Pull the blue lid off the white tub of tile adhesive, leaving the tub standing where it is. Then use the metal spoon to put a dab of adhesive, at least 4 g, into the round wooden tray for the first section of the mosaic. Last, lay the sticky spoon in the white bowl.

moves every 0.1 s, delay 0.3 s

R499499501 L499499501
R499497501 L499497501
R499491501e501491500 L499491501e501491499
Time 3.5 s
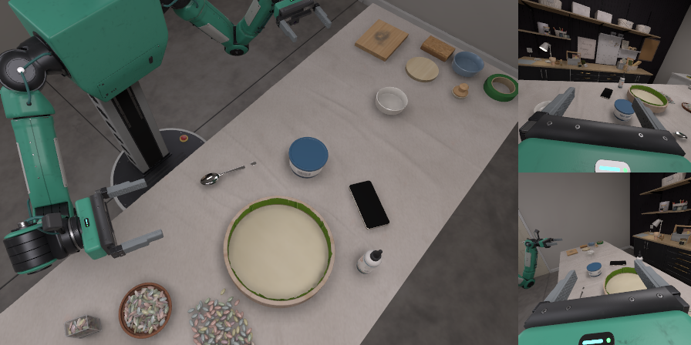C561 R446661322591510541541495409110e358730340 L539678467550509414413500450110e475752546

R499483501e501483500 L499483500e500483499
R498476501e501477499 L499476501e502478500
R498474501e502476498 L498474501e505476500
R499475501e502477498 L499475501e504477500
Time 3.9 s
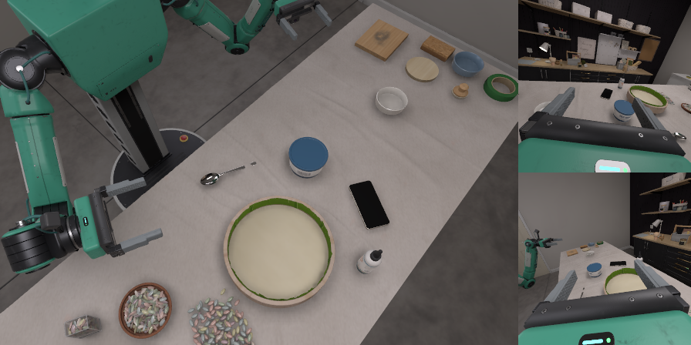C561 R446657322591510541541495409110e358726340 L539674467550509414413500450110e475749546

R500478500e501479499 L499478501e502479499
R499479500e501480500 L499480501e501480499
R498480501e501481500 L499480500e500481499
R498481501e500481501 L499481500e499481499
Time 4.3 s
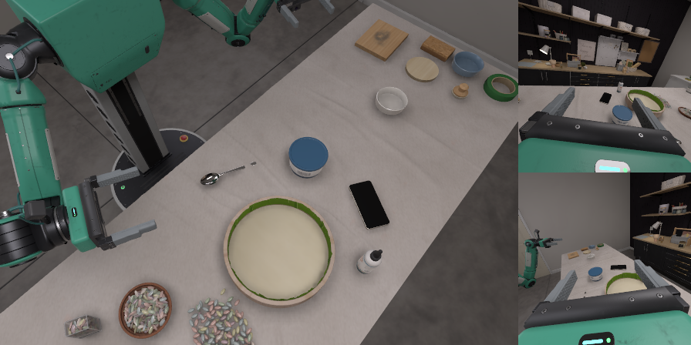C561 R446647322591510541541495409110e358716340 L539663467550510414413500450110e476739546

R499485501e499484503 L499485501e494483499
R499492501e500491503 L499492501e494491499
R499498501
hold
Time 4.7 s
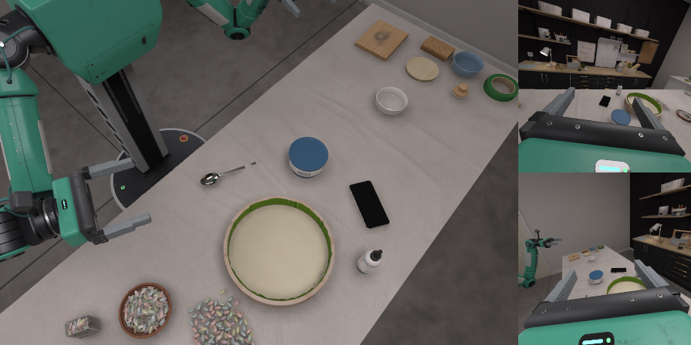C561 R446639322591510541541495409110e358708340 L539655467550510414413500450110e475730546

hold
hold
R504506508504501501496 L499504497500502500500
R511514515508503503488 L500511492501505500500
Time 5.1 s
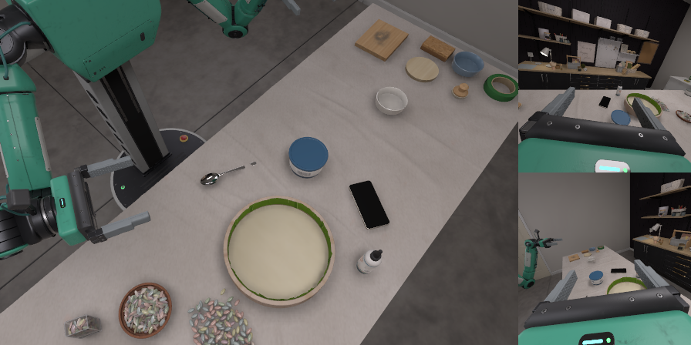C561 R446639322591510541541495409110e358708341 L539655467550510414413500450110e475730546

R518522521512504505500 L502519486503508500500
R522526524515505506493 L503525482503510500500
R524528526516506506500e505524524 L503528480503511500500
R523528527516506506493e506524525 L503529479504512500500
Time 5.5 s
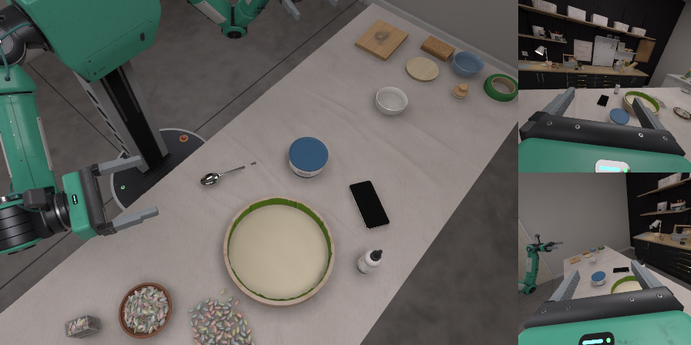C561 R452646329592509538537511408091e358713345 L539662462542512410409501458110e474730546

R522529527516505506500e506522525 L503529479504512500500
R522529527516505506493 L502529479504512500500
R523528527516505506500 L502529479504512500500
R523528526516505506492 L503529480504512500500
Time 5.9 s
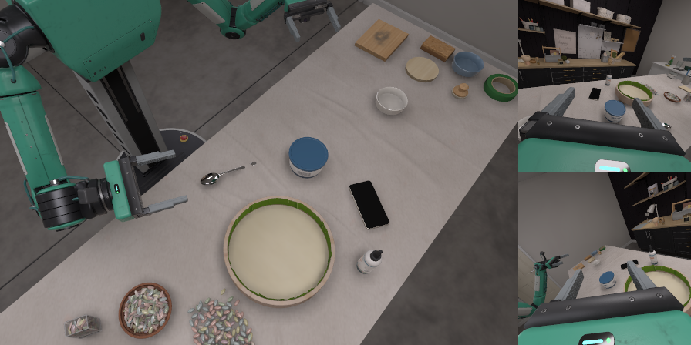C561 R463660340594509532527537411077e360723355 L541675452525517405403503475110e474731545

R522529526516506506500e509518531 L503529480503511500500e509499488
R522529526516506506493e511518534 L503529479503511499500e509500486
R522529527516505506500 L502529479504512499500e512498486
R522529527516505506493 L502529480504512500500
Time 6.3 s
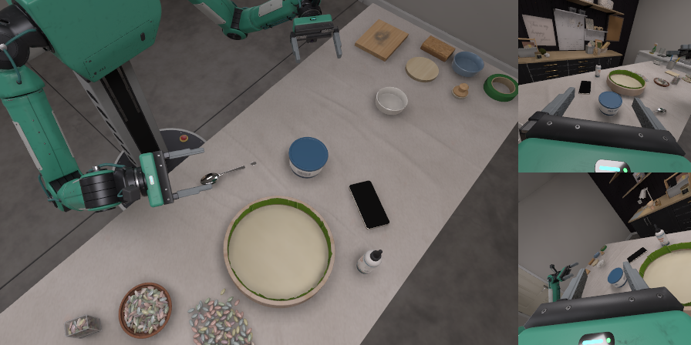C561 R473671350596510527517557420069e363731368 L543687444509522403400504491110e477730542

R522529526516506506500 L503529480504511500500
R522529526516506506492 L503529480504511500500
R522529526516505506500 L502528480504512500500
R522529526516505506493 L503529480504512500500
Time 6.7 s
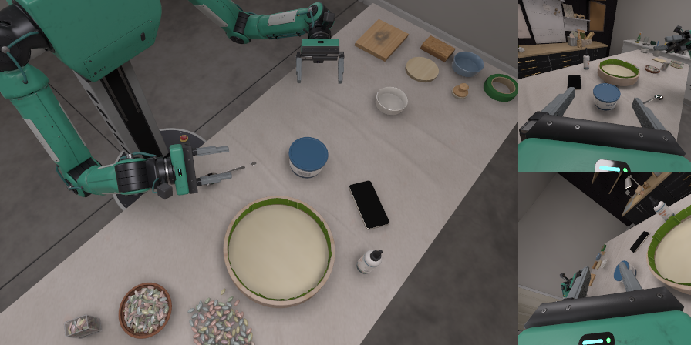C561 R485686363597513522503578438047e367738383 L544702433489528405401505512110e482729536

R522529526516505506500e515506542 L503529479504512500500e516494476
R522529526516506506493 L503529480504511499500e515494474
R522529527516506506500 L502528480504511499500e516492474
R522529527516506506493e506501524 L502528480504511500500e517490472
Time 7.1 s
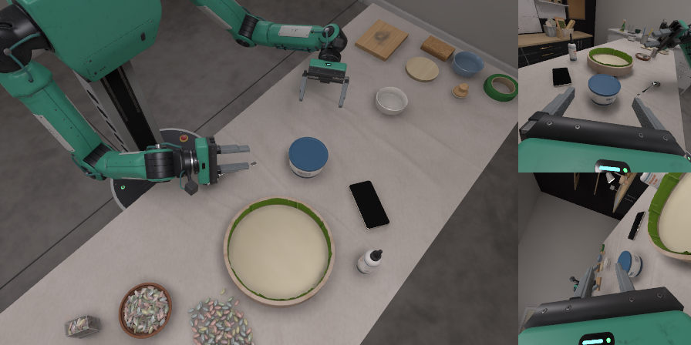C561 R494698373597516518493590457040e373742400 L546714425474533409404503529110e488727527

R522529526516505506500e502500509 L503527481504511500500e516489472
R520529524516505506496e500500501 L502525483504510499500e515489473
R516523520513504505500e501500498 L501519487503507499500
R511516515509503503500e502499497 L501512491502505499500
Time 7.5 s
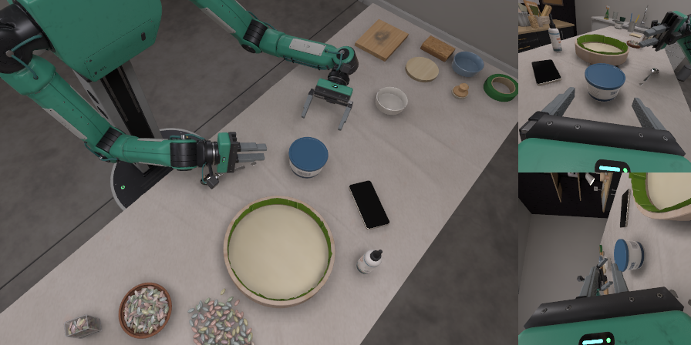C561 R506713386597522514481597485022e376742412 L548728416457538418412501547110e495723516

R504507509e502499498 L500505496
R499501502501501501500e501499498
R498499500e502499498 L498499500501500500500
Re502499498
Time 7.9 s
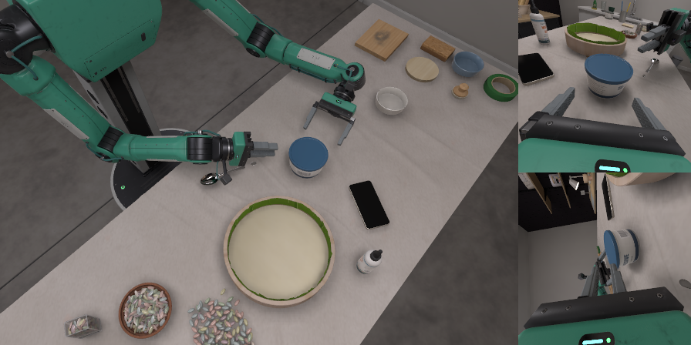C561 R511719392596524513477597496022e376742412 L549733412452540422415501553110e498720509

hold
hold
R500501500 L494503495
R501503500 L490509488
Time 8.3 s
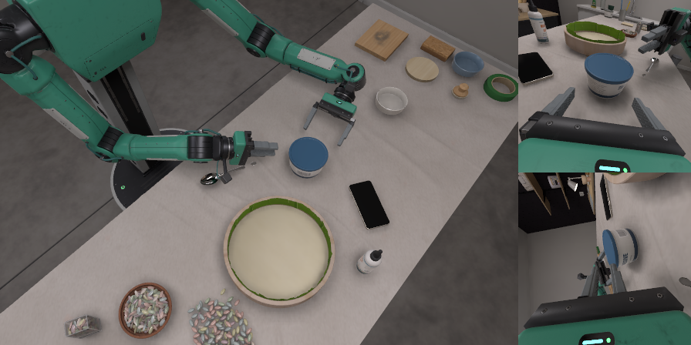C561 R511719392596524513476597497022e376742412 L548733412452541423415500553110e498720509

R502506500 L486514482
R504509499 L484515479
R505511500500499500500 L483512478
R506512500 L484507479
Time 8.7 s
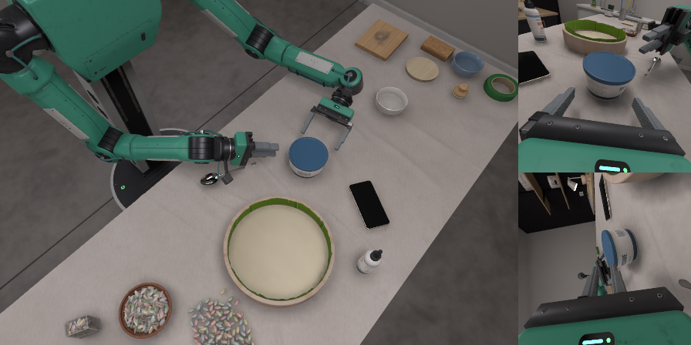C561 R512721392596524513476597497022e376742411 L544738406452541423415500553110e496722507

R506511500 L486503480500499500500
R506508501 L487501481
R506505501 L490501486
R506503501 L493500490
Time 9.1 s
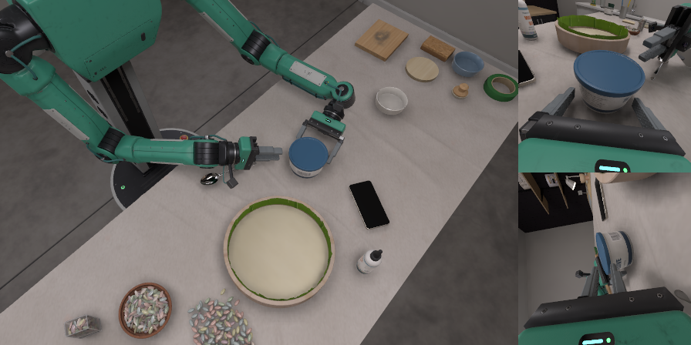C561 R516727392596524514476597497022e377742410 L538741397452541422415500553110e493724502

R506502501 L496499495
R504501501 L498499499500500500460
R502500501 L498499500500500500460e499501495
R501499501 L498498500500500500460
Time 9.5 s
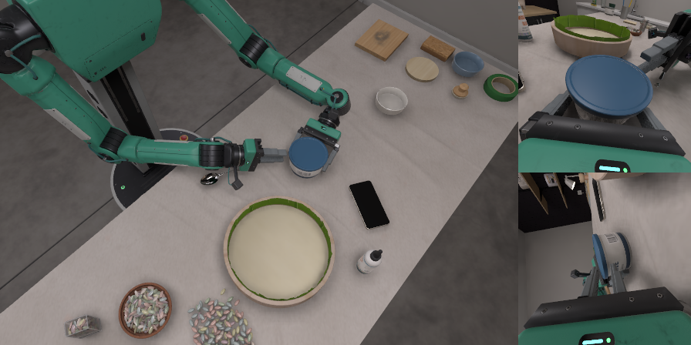C561 R518728392596524514476597496022e380741410 L536742393452541422415500552110e492724500

L498498500500500500490
R499498500 L498498500500500500490
L498498500500500500490
hold
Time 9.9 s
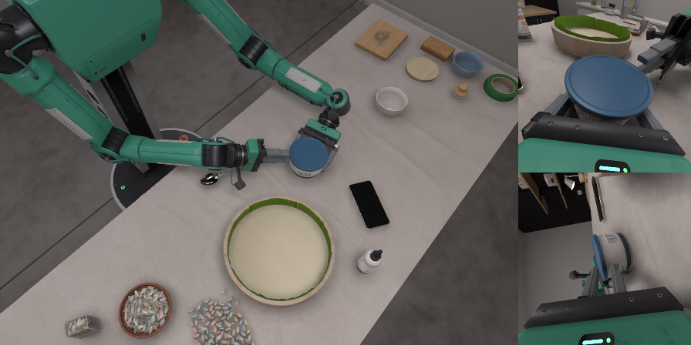C561 R520729392596524514476597496022e380741410 L536742394452541422415500552106e492725499

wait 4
R497498500 L497497500
L497496500
R497498500
hold
hold
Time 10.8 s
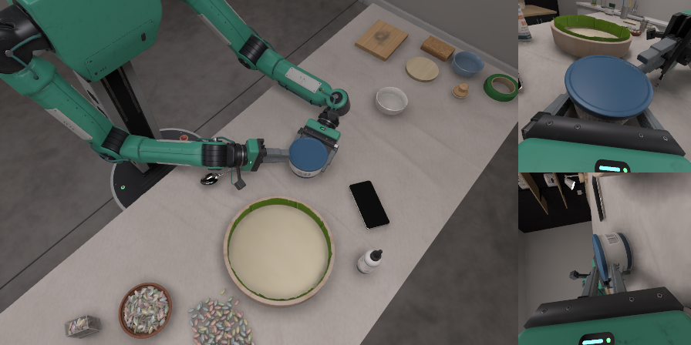C561 R519728392596524514476597496022e380741410 L535742393452541422415500553106e492725499

hold
R500499501
R502500501e502498491
R504499501e503497487
R504499500e504497487
R503499500e504497491
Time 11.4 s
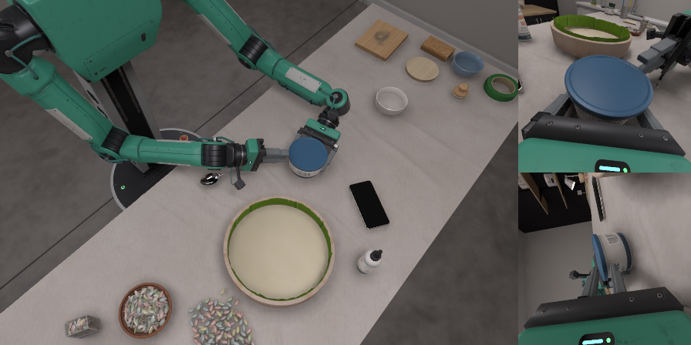C561 R520729392596524514476597497022e380741409 L535742394452541422415500553106e492725499

R503499501
R503498501
R502499501
R498499500 L498498500
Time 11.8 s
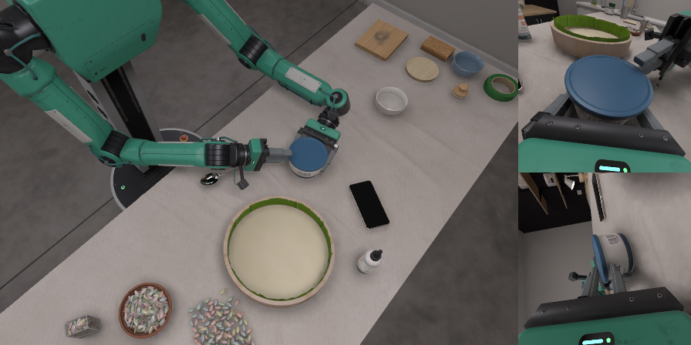C561 R522729392596524514476597496022e382740406 L536742393452541422415500553106e492725499

hold
hold
R498498500 L498498500
hold
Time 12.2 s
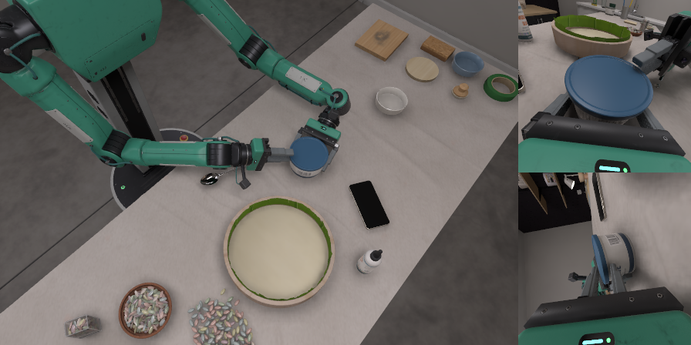C561 R523729393596524514476597496022e382740406 L536742394452541422415500552106e492725499

hold
R498499500500500499478
hold
hold
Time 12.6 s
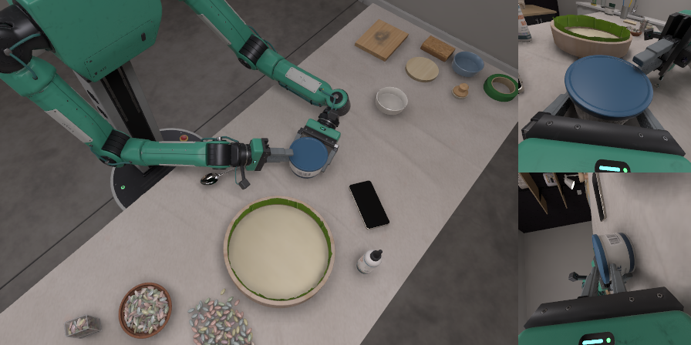C561 R523729393596524514476597496022e382740406 L536742393452541422415500552106e492725499

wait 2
L498498500500500499500
R499497500
R499495500
R499493500
R499491501
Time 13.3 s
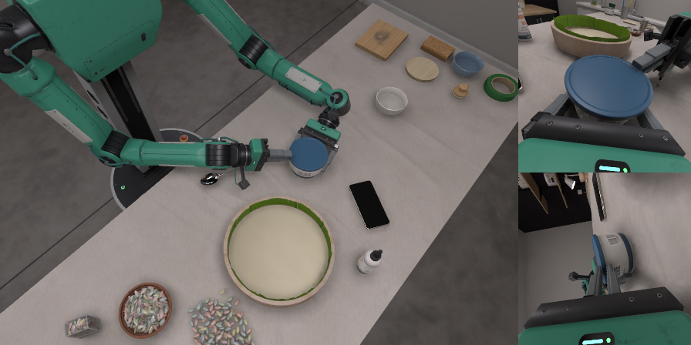C561 R522729393596524514476597496010e381740406 L536742393452541422415499552106e492725499

R499490500
R499489500
R499488500
R499486500
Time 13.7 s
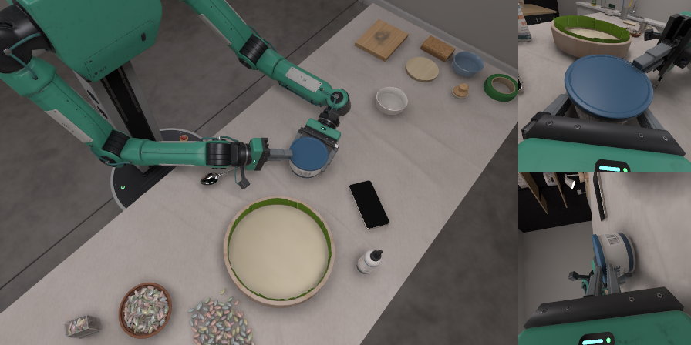C561 R523727393596525514475597495010e382739406 L536741393451540423415498553107e492724499

R499483499e505497497
R499481500e505496489
R499485501e505496485 L499498501
R500483500e506495490
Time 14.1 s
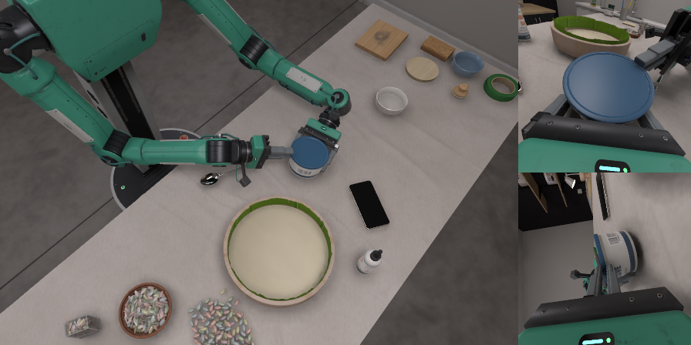C561 R523723393596523514477597496009e384739406 L536741393451541423415499553106e492725499

R499485500e507496496
R498491500e504498498
hold
hold
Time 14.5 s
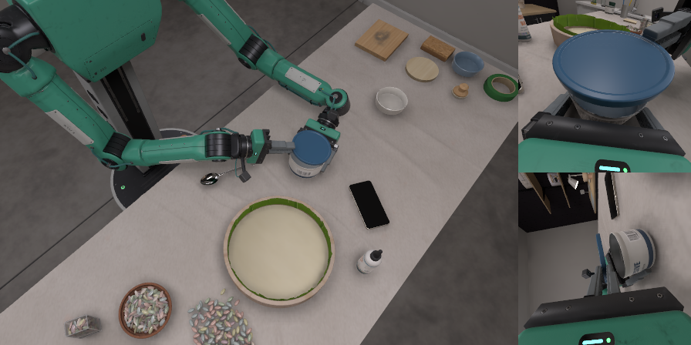C561 R524715393596524514476597496009e386737402 L536742393452542423415500553106e492725499

R485494497 L498498500500500500510
R470490493
R459493485500500501500
R454498477 L499498501
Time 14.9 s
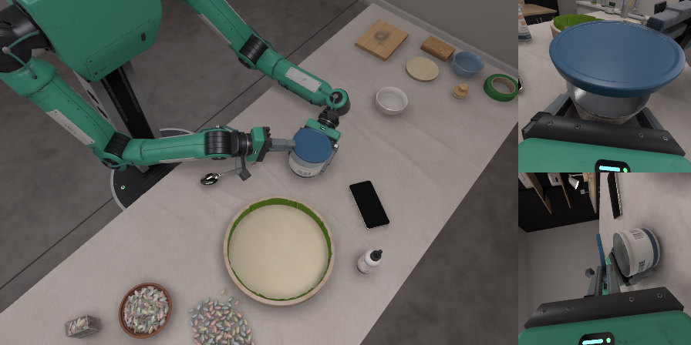C561 R523714393596524514476597496009e384738402 L536742393452542423415500553106e492725499

R452500473 L502497505
R452500473500500501500e460505477 L505494510
R452500474 L508491516
R451500473500500501500 L510488520
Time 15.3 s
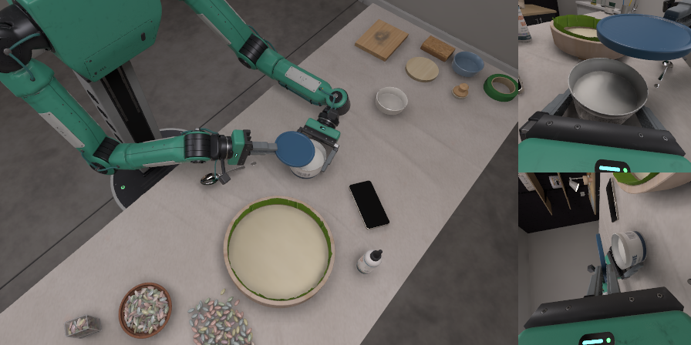C561 R505712385596525513476597496009e369742397 L536741394452541423415500553110e492725500

R451500473 L512486523
R452501473500500501500 L513484523
R452501472 L511479520
R452501472500500501500 L508473516
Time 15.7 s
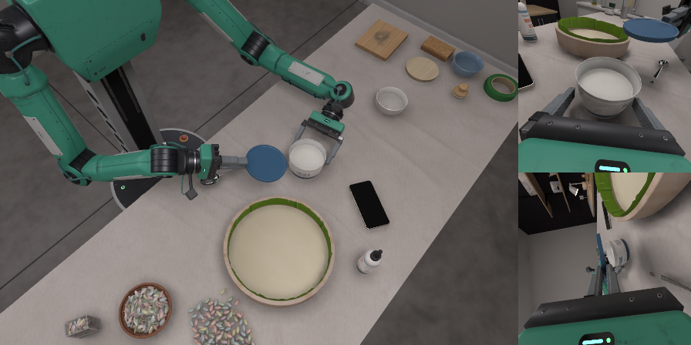C561 R484712374596526513474596496009e351743389 L540737401452541423415500552110e495723505

R452500473 L503471512500501500500e507494504
R452500474500500501500 L497472508501502499491e506495501
R453502474 L486479502502504497500
R455504474500500501500 L476487496504507495486
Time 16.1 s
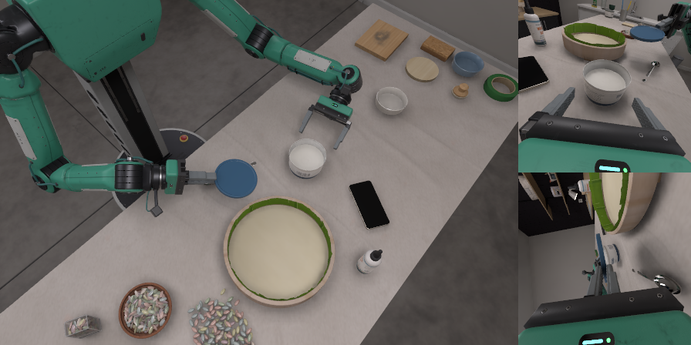C561 R461713361595528513472596496009e330740382 L545726410452541423415500553110e498720510

R463512479500500502500 L467496491505508494500
R473521485500500503500 L463501488506509494491
R484531492499500503500 L461504487506509494500
R494538498499500504500 L462503487505509493491e496503489
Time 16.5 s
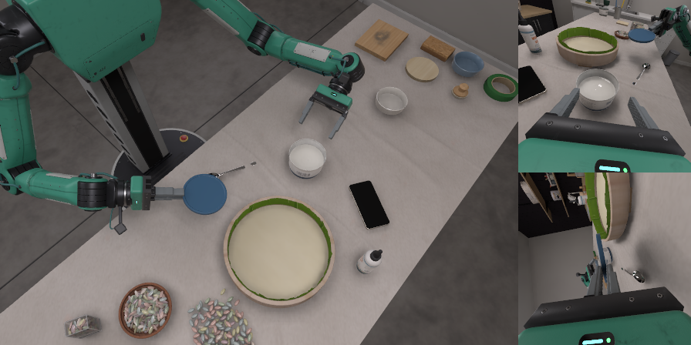C561 R443714351595529513471596496009e311734380 L538720409449548428419502559093e499719511

R498537501500500505500 L461504487505510493500
R499532501499500504500 L462504487506510494492
R499524500499500503500 L462504488506509494500
R499517501500500503511 L462503488506509493491
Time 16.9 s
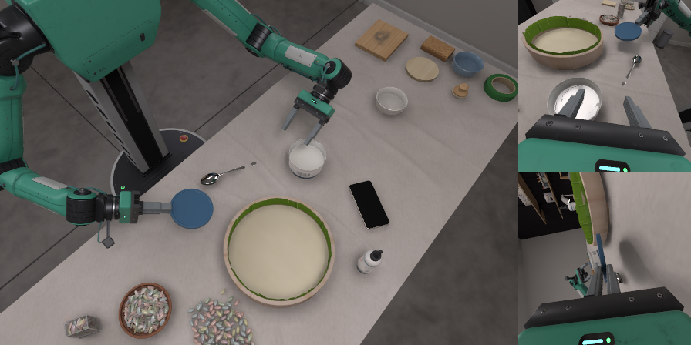C561 R438731348593535513465594496009e307733383 L519722403446560442430505571075e498721507

R499509501 L462503488506509493500
R500503501 L463503487506509494491e497500479
L464503488505509494500e496500478
R498498500 L463503488505509494491e496499477
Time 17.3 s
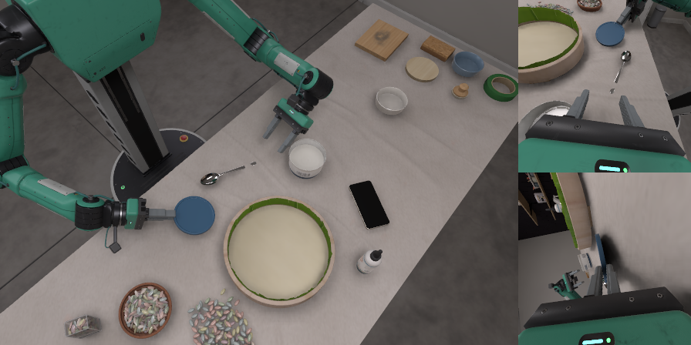C561 R437739348591538513462592495020e306734385 L505724398445570454439505579058e498720501

R492496500 L463505489506509493500e496498477
R485494499 L465506489505509494496
R479486498 L472510491504507495500
R476477498 L481516494503505496500
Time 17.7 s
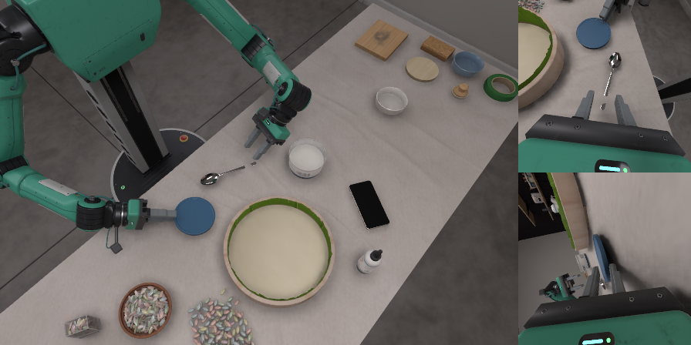C561 R437739348591539513461592495020e305733385 L489726392447578468451502587040e495720492

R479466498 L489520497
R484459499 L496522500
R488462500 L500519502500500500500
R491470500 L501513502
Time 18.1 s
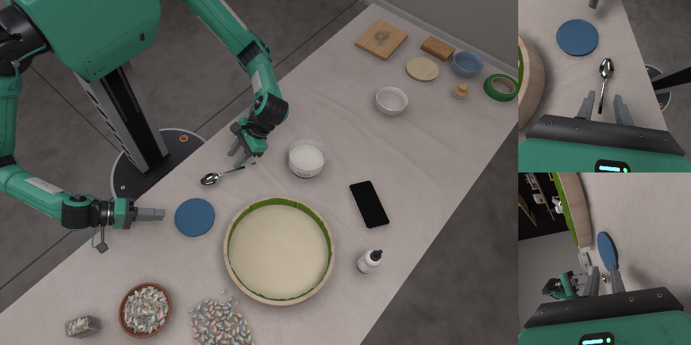C561 R428732346591539513461592495020e297728383 L478732388451584478459501591036e493721488

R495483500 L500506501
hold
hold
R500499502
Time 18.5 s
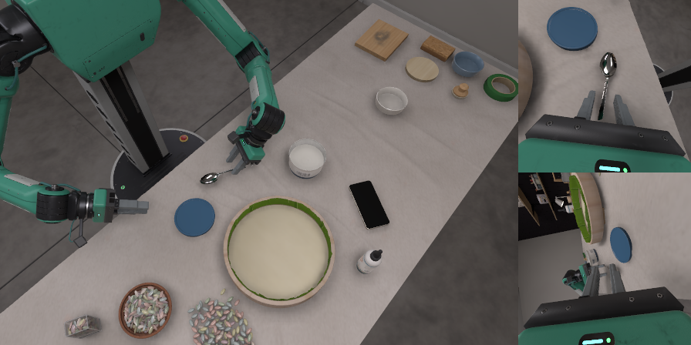C561 R423717346591539513461592495020e293724379 L478740388450584478460500591036e492722489

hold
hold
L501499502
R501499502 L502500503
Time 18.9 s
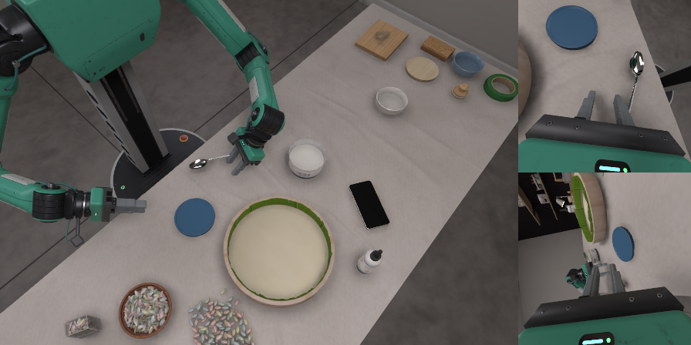C561 R423717346591539513461592495020e293724379 L478740388451584478460500591036e492722489

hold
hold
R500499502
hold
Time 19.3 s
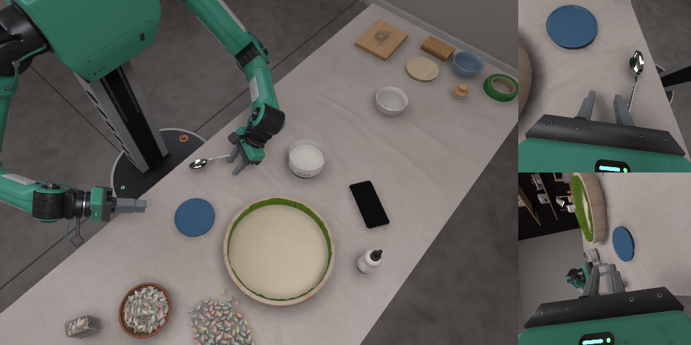C561 R423717346591539513461592495020e294724379 L478740388451584478460500591036e492722489

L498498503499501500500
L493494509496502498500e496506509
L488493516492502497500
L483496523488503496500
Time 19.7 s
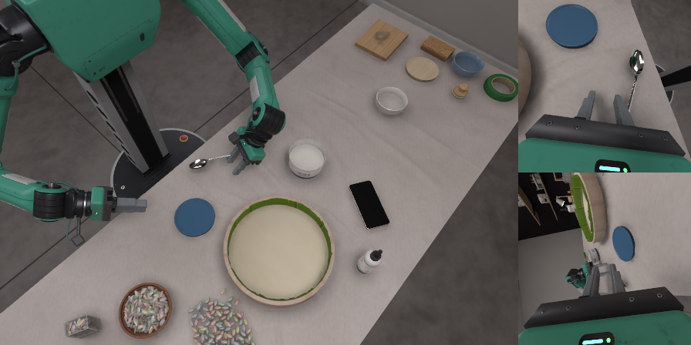C561 R423717346591539513461592495020e294724379 L478740388450584478460501592036e492722490

L482499524487504495500
L485503520489504496500
L490504513493503497500
L495503506497501499500
